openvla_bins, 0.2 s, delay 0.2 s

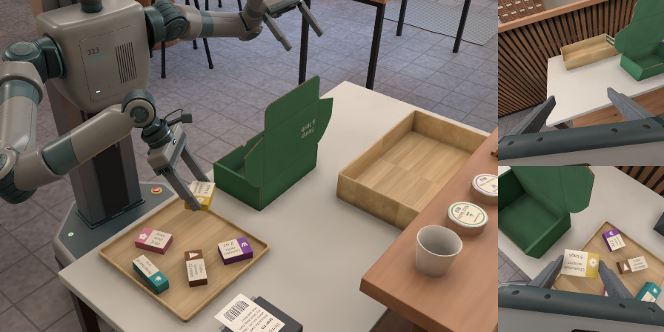R -120 65 1296, 47 74 48, -15 60 -78, 83. L 177 -409 1722, 55 82 -14, -78 44 -45, 128. Base. Camera 927, -1 -80 -61

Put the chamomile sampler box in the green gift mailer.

156 108 143 128 143 138 154 128 128 128 128 128 128 255 128 128 128
